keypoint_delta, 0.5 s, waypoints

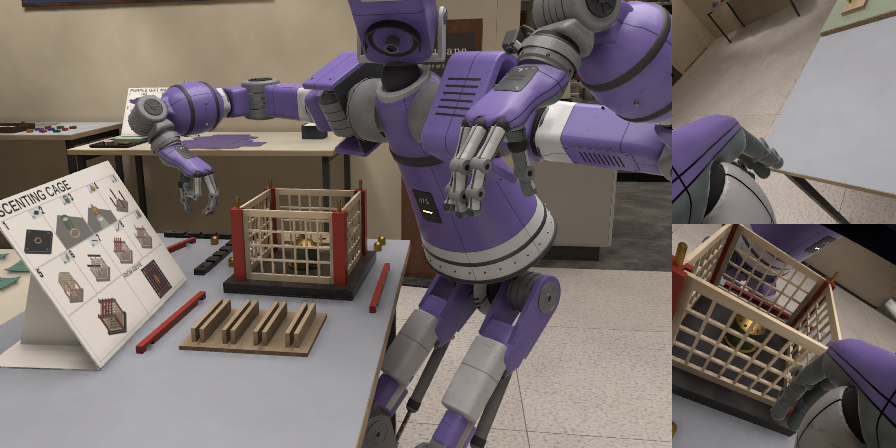R -304 325 1419, 0 100 0, 89 0 -45, 36, tips 15 21 125, 24 73 126, 7 72 125, -10 40 66. L 166 155 712, 0 100 0, 80 0 60, 96, tips 15 12 123, 21 -106 124, 4 -106 125, -13 -107 122. Base. Camera 481, -1 25 97, 100 2 0

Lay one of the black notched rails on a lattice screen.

R511566618497500489506500515t500500500i500500500m500500500r500500499 L500500500 B500500500
